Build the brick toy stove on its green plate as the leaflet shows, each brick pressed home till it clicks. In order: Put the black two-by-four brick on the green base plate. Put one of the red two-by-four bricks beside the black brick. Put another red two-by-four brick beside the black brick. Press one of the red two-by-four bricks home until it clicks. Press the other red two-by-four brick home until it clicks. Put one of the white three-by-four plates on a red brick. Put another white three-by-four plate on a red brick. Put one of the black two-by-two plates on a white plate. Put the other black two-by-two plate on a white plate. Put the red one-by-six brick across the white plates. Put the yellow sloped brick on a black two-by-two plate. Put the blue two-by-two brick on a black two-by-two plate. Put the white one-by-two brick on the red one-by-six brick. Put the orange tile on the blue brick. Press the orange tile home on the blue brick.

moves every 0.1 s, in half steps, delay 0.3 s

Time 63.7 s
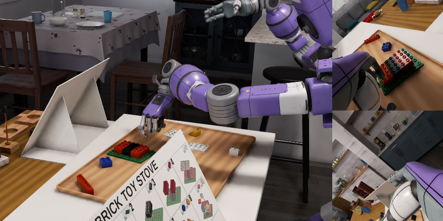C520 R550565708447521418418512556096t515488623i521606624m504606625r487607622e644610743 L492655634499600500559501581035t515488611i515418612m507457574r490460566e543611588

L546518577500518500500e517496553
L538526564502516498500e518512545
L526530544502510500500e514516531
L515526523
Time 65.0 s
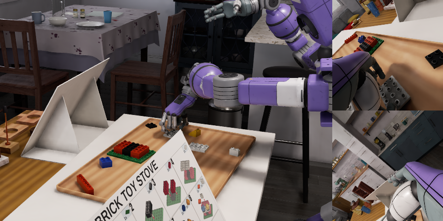C520 R550565708447520418418512556096t515488623i521606624m504606625r487607622e644610743 L509664662500600500575500566035t515488611i515418612m507457574r490460566e548607606

L500506500
L500504500
hold
hold
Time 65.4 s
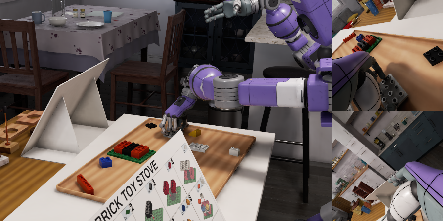C520 R550565708447520418418512556096t515488623i521606624m504606625r487607622e644610743 L510666662501600500576499566035t515488611i515418612m507457574r490460566e549609607

Lt501495496i501505495
hold
Lt501496497i500499501
Lt499499502i500505501r500500499
Lt499496502i501511499m500500497r500500497
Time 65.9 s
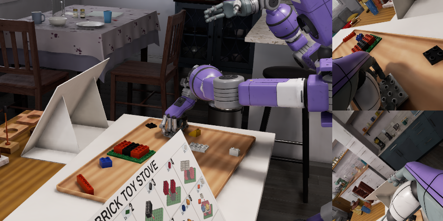C520 R550565708447520418418512556096t515488623i521606624m504606625r487607622e644610743 L510666662501600500575499566033t515486609i515419610m507457574r490460566e549609607

Lt500492501i502514497
L500502500t501490499i502512497m500500497r500500497
L500506500m500500497r500500497
Lm500500497r500500497
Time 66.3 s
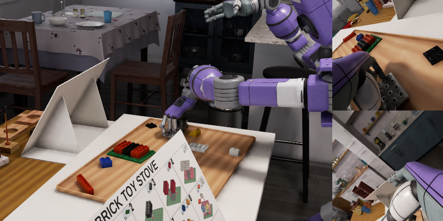C520 R550565708447520418418512556096t515488623i521606624m504606625r487607622e644610743 L510666662501600500575499566033t515486610i515420611m507457572r490460564e549609607

L500506500t501489499m500500497r500500497
L500504500
L500498500m500500497r500499497
L500488500
L500476500m500500497
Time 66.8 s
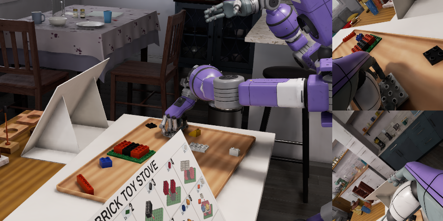C520 R550565708447520418418512556096t515488623i521606624m504606625r487607622e644610743 L510666662501600501575499566033t515486609i515420611m507457568r490460560e549609606

L500470500m500499498r500499499
L500474500
L500482500
Lm500499499r499499499
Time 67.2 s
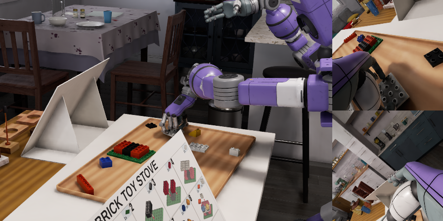C520 R549565708447520418418512556096t515488623i521606624m504606625r487607622e644610743 L510664662501600500575499566033t515486610i515420611m507457565r490459557e548608606

L500498500
hold
hold
L496490494
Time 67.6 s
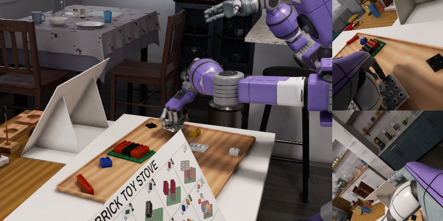C520 R550565708447520418418512556096t515488623i521606624m504606625r487607622e644610743 L510660662501600500575499566033t515486610i515420611m507455564r490458556e548606606

L489480483
L478476465498496498500
L467478448498494498500e484484459
L460480436500492498500e481482451
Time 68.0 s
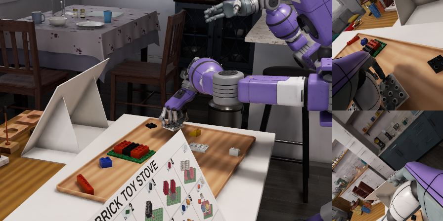C520 R550565708447520418418512556096t515488623i521606624m504606625r487607622e644610743 L509658661500600500575499566033t515486610i515420611m507455563r489457556e548605605

L454484427498492498500e483486445
L450488419498490498500e485490443
L448490419498490498500e489492443
L450492423500492496500e491494451
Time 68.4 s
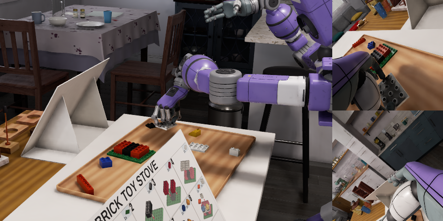C520 R550565708447520418418512556096t515488623i521606624m504606625r487607622e644610743 L501653649502600500572499569033t515486610i515420611m507455563r489457556e544602597

L450498421500492496500e493496452
L450504421498490498500e496498458
L452510423498490500500e496502466
L463518442500494500500
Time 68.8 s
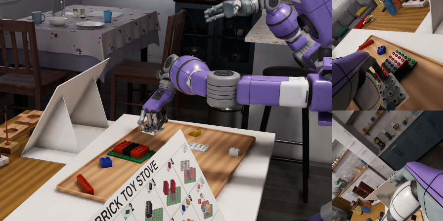C520 R550565708447520418418512556096t515488623i521606624m504606625r487607622e644610743 L490651632504600499567497574033t515486610i515420611m507455563r489457556e541600586

L476526461500496500500
L487524479
L496516494
hold
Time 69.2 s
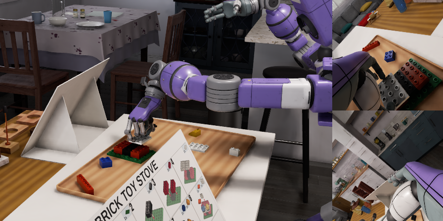C520 R550565708447520418418512556096t515488623i521606624m504606625r487607622e644610743 L481655617506600499563497578033t515486610i515420611m507455563r489457556e541601578

hold
hold
L500502500
L500504500
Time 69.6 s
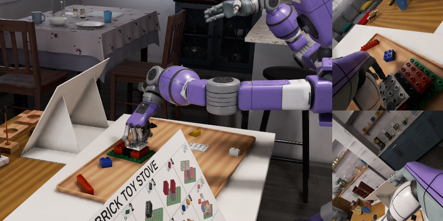C520 R550565708447520418418512556096t515488623i521606624m504606625r487607622e644610743 L480657615505600499562498578033t515486610i515420611m507455563r489457556e541603577

L500506500
L500508500
L500506500
L500506500
hold
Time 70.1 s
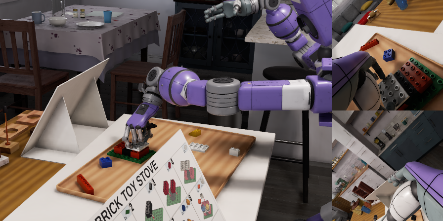C520 R550565708447520418418512556096t515488623i521606624m504606625r487607622e644610743 L480658615505600499562498578033t515486610i515420611m507455563r489457556e541603577

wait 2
L500510500
L500516500
L502522498
L504528498498500498500
L504532498
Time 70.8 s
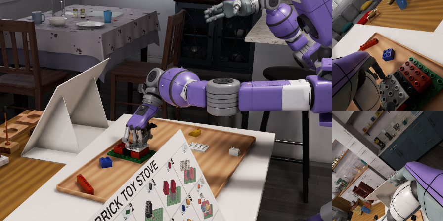C520 R550565708447520418418512556096t515488623i521606624m504606625r487607622e644610743 L480659615505600499562498578034t515486610i515420611m507455563r489457556e541604577

L504536498498500498500
L502536500504500492500
L500536500513500487500
L502532498511500489500
